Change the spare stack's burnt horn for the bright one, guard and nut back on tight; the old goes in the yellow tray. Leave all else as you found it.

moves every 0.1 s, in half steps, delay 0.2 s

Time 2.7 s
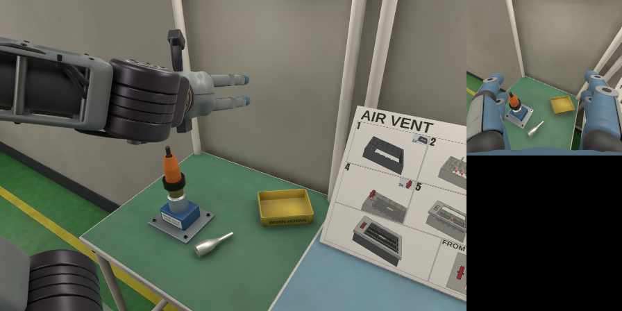C533 R488558395516537592599493486126t518426647i518574647m482574647r482426647e395506299

hold
R496502504497496503500t500504500i500496500m500496500r500504500
R491502510493492507500t500507500i500493500m500493500r500507500
R487502518488488513500t500510500i500490500m500490500r500510500
R483502522484484518500t500510500i500490500m500490500r500510500
R479506527478480521500t500509500i500490500m500490500r500510500
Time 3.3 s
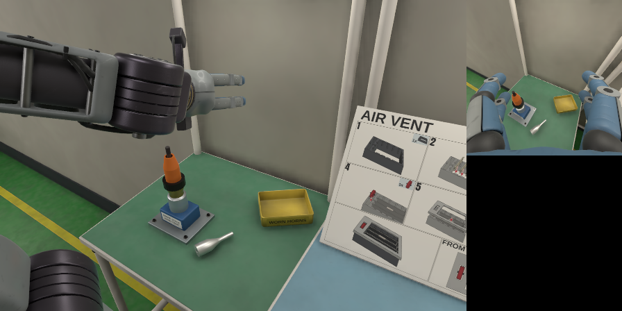C533 R486558396511541591599496490121t518432647i518568647m482568647r482432647e396506299

R476506530473478521500t500507500i500489500m500489500r500511500
R476504532470478519500t500505500i500489500m500489500r500511500
R476504532468480517500t500505500i500489500m500489500r500511500
R473504533465480515500t500506500i500490500m500490500r500510500
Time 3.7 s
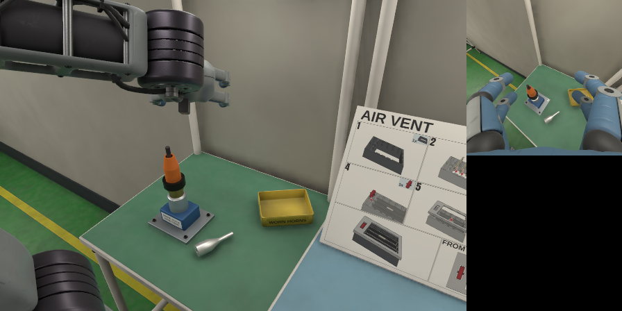C533 R480560403488558581599512506094t518443647i518554647m482554647r482446647e410501301

R473504533464482510500t500507500i500496500m500496500r500504500
R475504534464484508500t500508500i500496500m500496500r500504500
R474504535463486505500t500499500i500499500m500499500r500501500
R474506535462488501500t500507500i500482498m500482498r500518498
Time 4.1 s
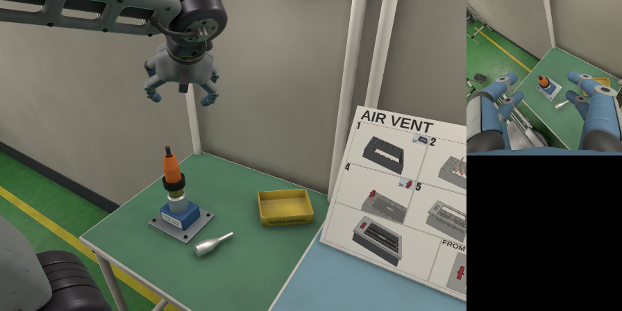C533 R475561409475573563597522513080t518450647i518546647m482546647r482454647e420498304

R472504534461490495500t500499500i500499500m500499500r500501500
R471504536463492491500t500504500
R471504536465494488500t500504499i500499500m500499500r500501500
R471506536467498483500t500503500i500503500m500503500r500497500
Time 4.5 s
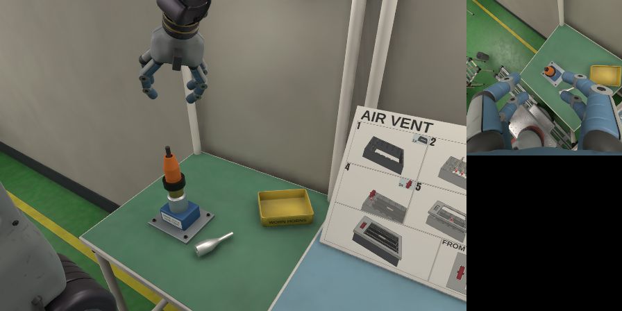C533 R468563416471588538596525515068t518454647i518538647m482538647r482462647e432496312

R471506536468500479500
R472506534472502477500
R473506530476504476500
R477504525482504478500
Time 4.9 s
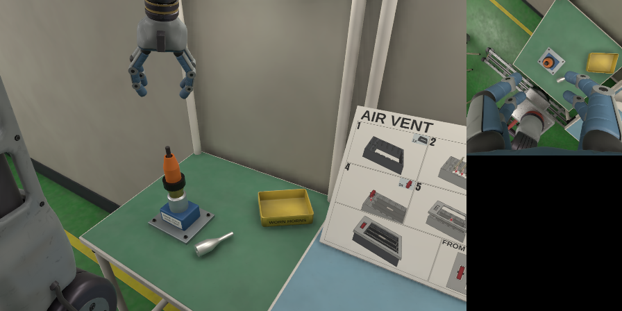C533 R462564423484598514598515511069t518457647i518542647m482542647r482458647e438496323

R481504521485504481500
R488502513489502488500
hold
hold
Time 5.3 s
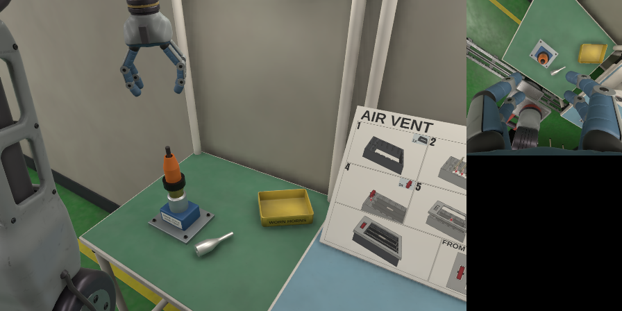C533 R458566428500600500600500508070t518457647i518543647m482543647r482457647e440497334

hold
R500506500
R500516500e501514499
R501528501e503530500
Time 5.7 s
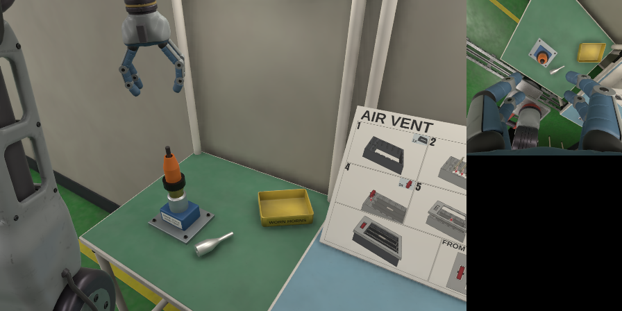C533 R458566428500600500600500508070t518457647i518543647m482543647r482457647e440497334

R500540503e503540500
R500550500e503540500
R500552500e503540500
R500544500e503540500
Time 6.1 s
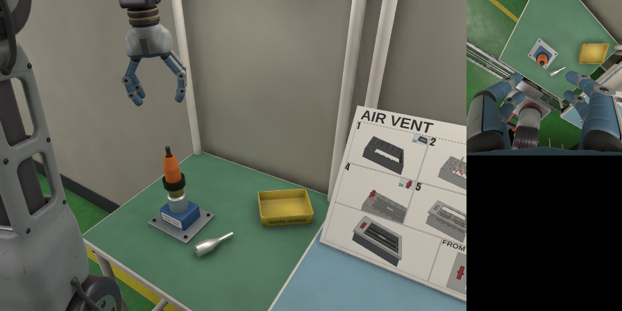C533 R458573428500600500600500508070t518457647i518543647m482543647r482457647e440502334

R500540500e501540499
R500540500e501540499
R500542500e501540499
R499540499e501540499
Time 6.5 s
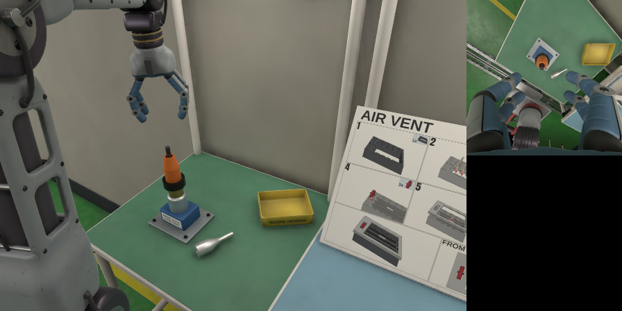C533 R458583428500600500600500508070t518457647i518543647m482543647r482457647e441511334

R499540499e500540497
R499540499e501540499
R500540500e501540499
R500534500e501540499
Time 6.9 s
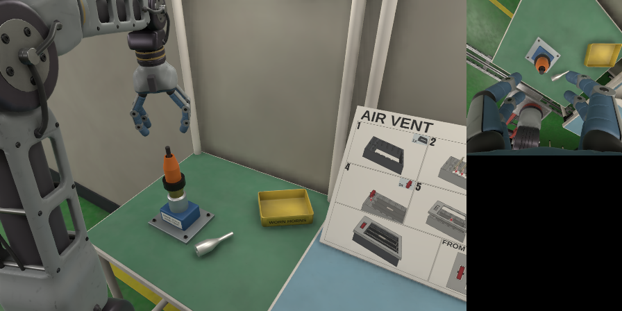C533 R458593428500600500600500508070t518457647i518543647m482543647r482457647e441522334

R500524500e500538497
Re500522497
R500502500
hold
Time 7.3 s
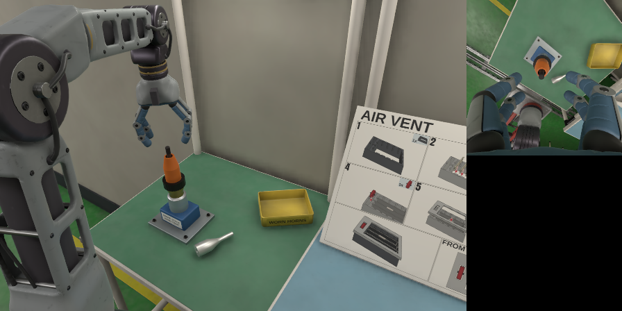C533 R457598428500600500600500508070t518457647i518543647m482543647r482457647e441528334

hold
hold
R499526501503528500500t500501500i500499500m500499500r500501500
R494552503507556498500t500503500i500496500m500496500r500504500
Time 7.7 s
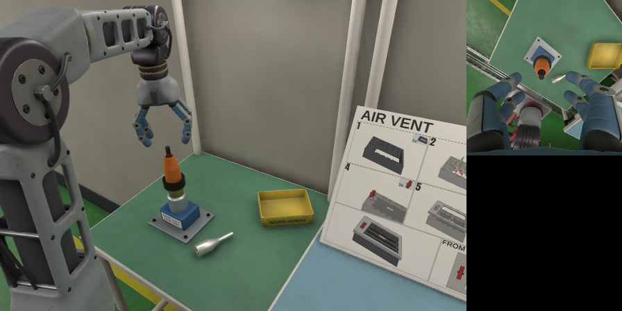C533 R457598428500600500600500508070t518457647i518543647m482543647r482457647e441529334

R492564503508568500500t500507499i500490499m500490499r500510499
R490564502510570498500t500500499i500501500m500501500r500499500
R490560499510570495500i500503500m500503500r500497500
R487554496511570494500t500497500
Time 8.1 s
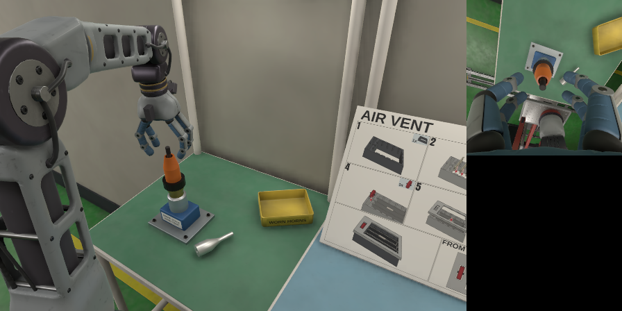C533 R456608428501600504595500469060t518461647i518537646m482537646r482463646e441529333

R486550495512570492500
R486548495512568489500
R486546495511568488500
R486546498508564488500
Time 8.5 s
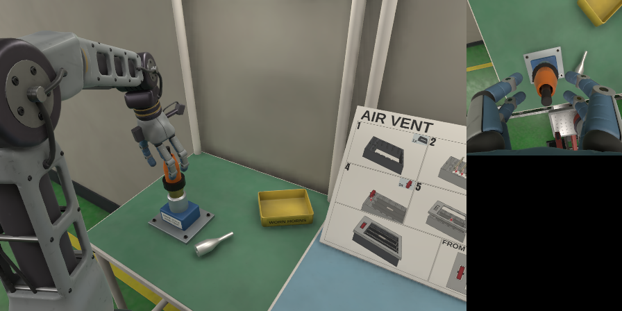C533 R454620428510599509567500426068t518458646i518542647m482542647r482458647e440528331

R490542499504542493500
R496538499503518497500
R499530499500506500500
R499526499
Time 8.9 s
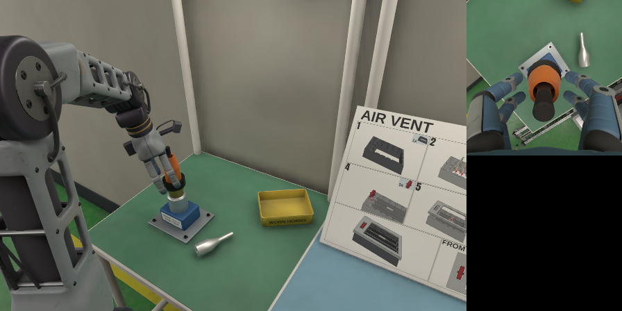C533 R452629427520598507536500407068t518458646i518542647m482542647r482458647e439529335

R500516500500500500500
hold
hold
hold
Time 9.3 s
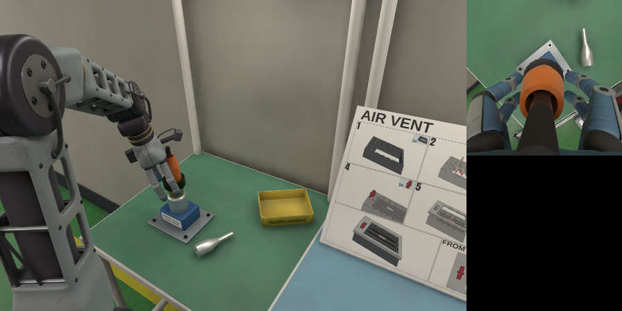C533 R451634427520598507534500406068t518458646i518542647m482542647r482458647e439529337

hold
R500500500500498500500t500504500i500497500m500497500r500503500
R500498500500496500500t500507500i500493500m500493500r500507500
R500498500500494500500t500510500i500490500m500490500r500510500
R501498499500494500500t500511500i500488500m500488500r500512500
R501498499500494500500t500504500i500488500m500488500r500512500
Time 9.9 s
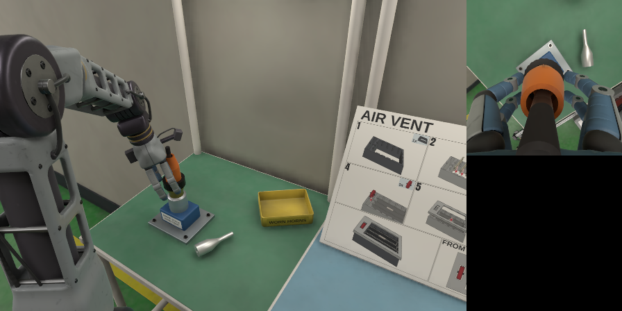C533 R451633427520598508537500407056t518464646i518536647m482536647r482464647e439529336

R501498499500492500500t500507499i500490498m500492498r500508498
R501498496500480500500t500521494i500472491m500477492r500523492
R503498494500466500500t500533488i500456480m500464482r500536482
R505498491500444500500t500536485i500453477m500465481r500535481
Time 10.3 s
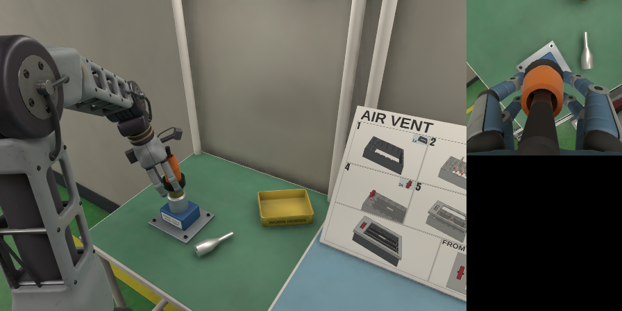C533 R452633427520598509542500409053t519465647i518534647m482525646r482475646e439529336

R509496490500424500500t499540484i500449475m500476487r500524487
R512496489500412500500m500481491r500519491
R514496491500408500500m500482491
R514498494500410500500m500481490
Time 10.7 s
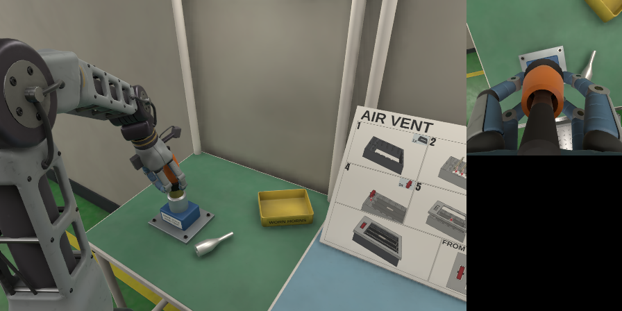C533 R453633425513598516577500436050t519467646i518533647m482505638r482495638e439528330

R512498495501412499500
R514498496500412497500
R516498501499410499500t500537485i500450476m500482489r500518489
R516498503500408500500t500536486i500451477m500483490r500516490
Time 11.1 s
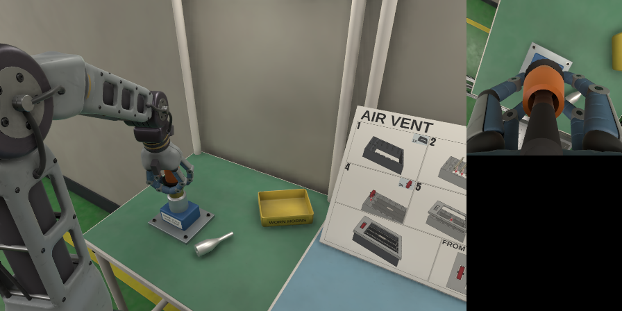C533 R456633424499598522600500504050t518468646i518534647m482505639r482495639e440528327

R515498508500404500500t500535487i500451478m500484491r500516491
R513498509500400500500i500452478
R512496514500392500500i500452479m500485491r500515491
R511498518500386500500t501534487
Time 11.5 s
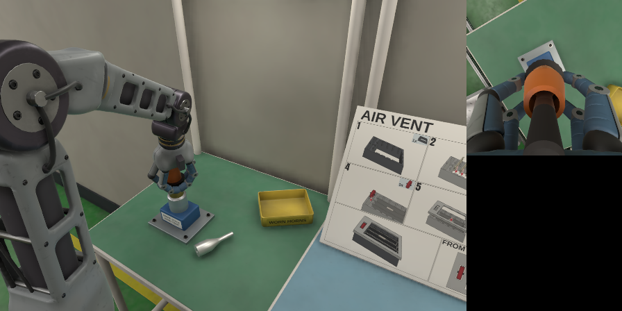C533 R459633425487598517580500560050t518468646i518534647m482505639r482495639e442528331

R507496519500384500500m500485492r500515492
R503496521500382500500
R497496521500382500500
R493496520500382500500
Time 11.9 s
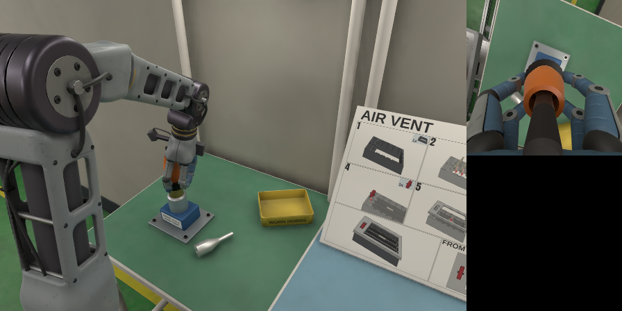C533 R461633428478598502510500599051t519468646i518534647m482505639r482495639e446530343

R488496519499382499500
R484496518499382499500
R481496512499382499500
R479496508497384500500
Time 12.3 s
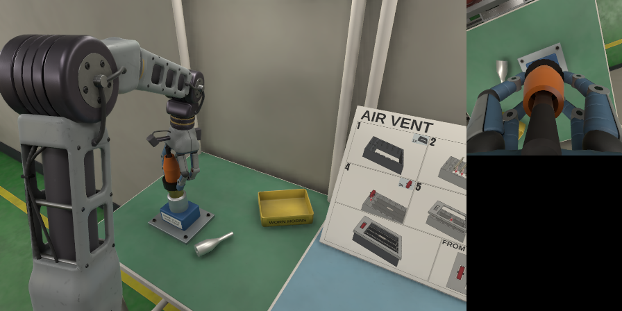C533 R460633432485598485431500572051t519467646i518534647m482505640r482495640e448534354

R478494504497384500500
R477494501499382499500
R477496496500382500500
R478496491499382499500
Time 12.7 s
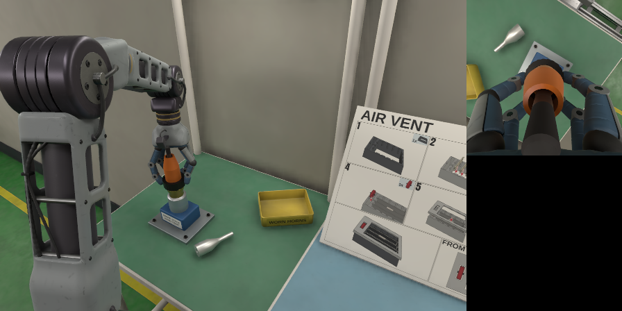C533 R456633433501598479400500495051t519467647i518534647m482505640r482495640e444535359

R482494487500382497500
R485496484500382497500
R490496481500384500500
R493496481500394500500
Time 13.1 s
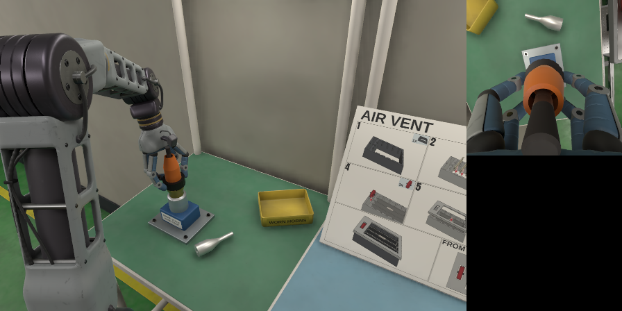C533 R452633432517598487440500420051t519468647i518534647m482505640r482495640e440533353

R496496486500436497500
R500496494500476497500
hold
hold
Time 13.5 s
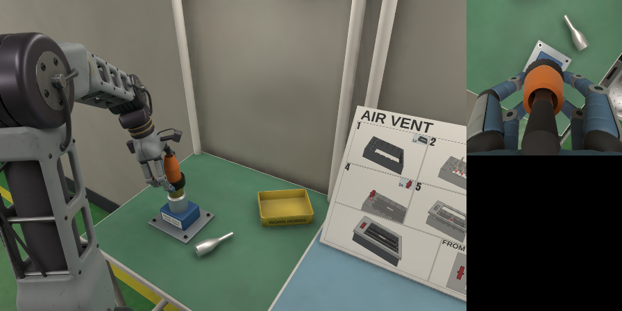C533 R451633429522598499496500400051t519467647i518534647m482505640r482495640e439530343

R500500500500500500500
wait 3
R500500500500500500500
Rt499534487i501453479
hold
Rm500486492r500514492
Rt500531489i500457482m500488492r500512492
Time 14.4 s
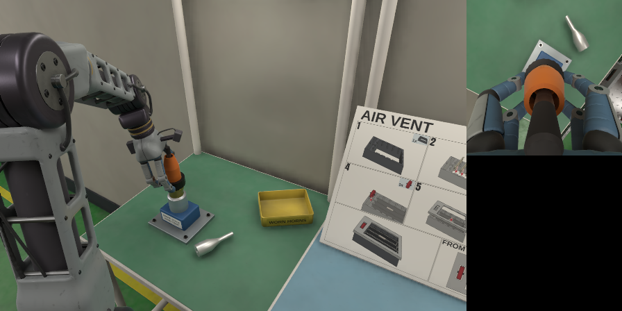C533 R451633429521598499497499400051t519468647i518534647m482505640r482495640e439530343

R500498500500502500500t500515497i500479495m500496497r500504497
R500496500501506499500t501500500i500500501m500502500r500498500
R500496500501508499500t500499500i500501500m500503501r500497501
R500496500500508500500m500503501r500497501
R500498500500506500500t500500499i500500499
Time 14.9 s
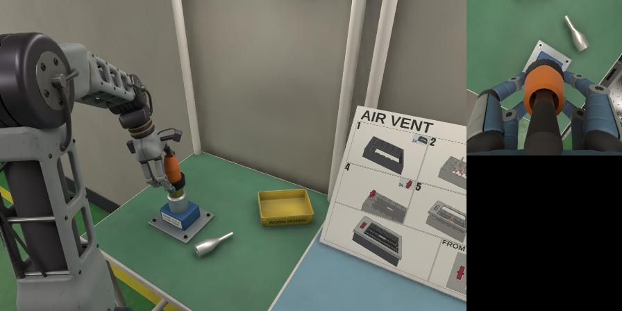C533 R451633429521598499495500400053t518467647i518535647m482506639r482494639e439530343

R500500500500508500500t500499499i500501499m500502500r500498500
R502500507500540500500t500496500i500505500m500508502r500492502
R505500515500584500500t500492500i500508500m500519505r500481505
R510500519500610500500t500488500i500510500m500527506r500473506
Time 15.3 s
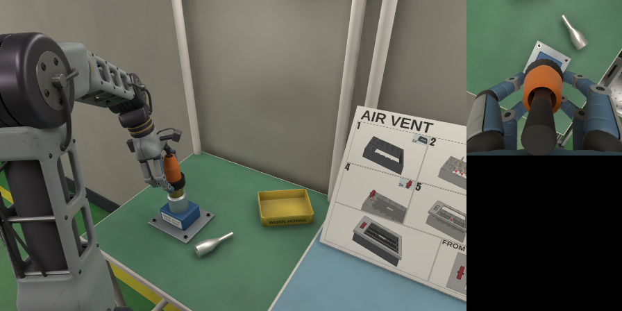C533 R451632429521598498490500401056t518464646i518536647m482509640r482491640e439530344

R512500516500616500500t500493500i500506500m500525504r500475504
R515500513501616499500t500498500i500502500m500517502r500483502
R518500510501618499500t500503500
R522500506501618501500t500504500i500498500
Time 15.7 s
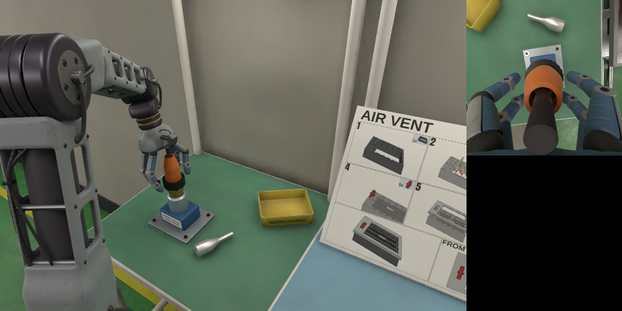C533 R453632432514598484427500432076t518453646i518545647m482533646r482467646e440533354

R521500500501618501500i500497500
R520500496500616500500t500503500
R519500493500616500500
R516500488500618500500t500501500
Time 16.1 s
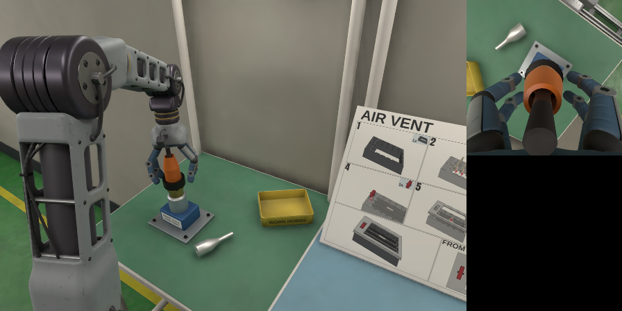C533 R456632433497598479401500512072t518457646i518544647m482541647r482459647e445535359

R513500482500618500500
R510500482500616500500
R506500481500616500500
R502500480501618499500
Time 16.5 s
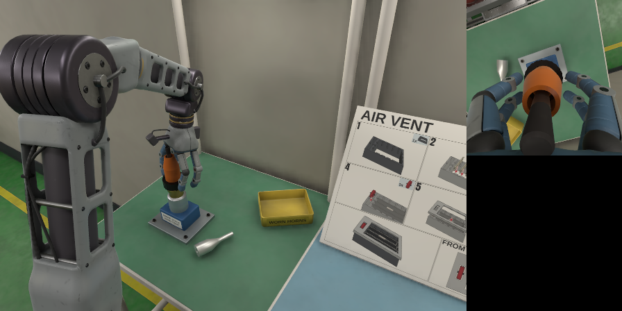C533 R460632431481598490455500589069t518458646i518543647m482541647r482459647e448533351

R499500477501618499500
R492500479500616500500
R489500482500612500500
R486500485501608501500
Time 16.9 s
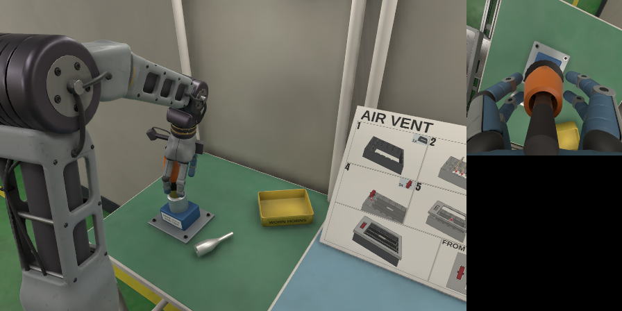C533 R460632427480598506529500596069t518458646i518543647m482541647r482459647e446530341

R485500489503602500500
R485500492500596500500
R486500495500590500500
R486500498500586500500
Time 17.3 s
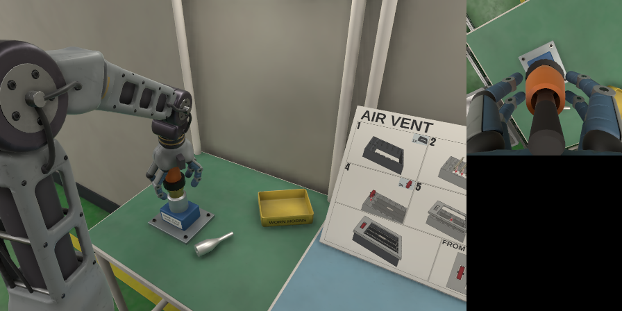C533 R458632425492598520592500539069t518458646i518543647m482541647r482459647e441528328

R486500501500586500500
R485500505500588500500
R486500506500590500500
R486500509501590501500
